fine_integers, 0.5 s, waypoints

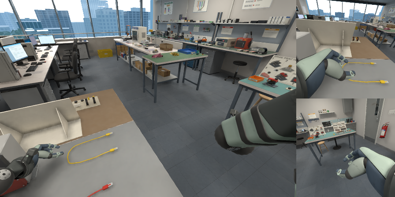R 451 -465 1127, 77 -31 -56, -38 -93 -1, 19, tips 13 17 104, 13 61 105, 5 36 62, -8 34 56. L 547 296 1052, 48 -63 -61, -79 -61 1, 19, tips 13 -17 105, 13 -61 105, 5 -37 62, -9 -34 56. Base. Camera 145 -14 1516, 84 -15 -52, -17 -99 0
45107,-46464,112659,25840,-5111,13733,1899,1303,1733,10447,1254,6135,10508,535,3650,6227,-827,3401,5573,54700,29586,105216,22623,-11010,10980,1914,1258,-1728,10455,1269,-6133,10525,479,-3672,6222,-879,-3376,5595,0,0,0

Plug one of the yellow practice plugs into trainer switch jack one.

44980,-46531,112683,25845,-5125,13739,1915,1266,1701,10432,1219,6174,10482,531,3681,6196,-828,3383,5639,54569,29539,105313,22626,-11019,10997,1899,1304,-1726,10429,1255,-6120,10525,469,-3674,6215,-874,-3448,5585,948,551,-670
